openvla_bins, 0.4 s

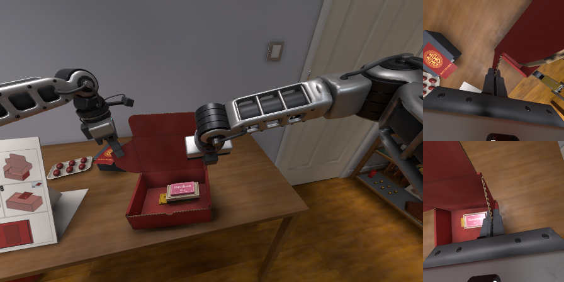R -18 51 487, -10 40 91, 98 -13 16, 2. L -282 34 485, 10 79 61, 53 47 -70, 2. Base. Head -14 34. Camera 494, 0 -83 -56

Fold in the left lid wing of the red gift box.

128 128 128 128 128 128 0 146 138 115 131 30 59 1 128 128 128 128 128
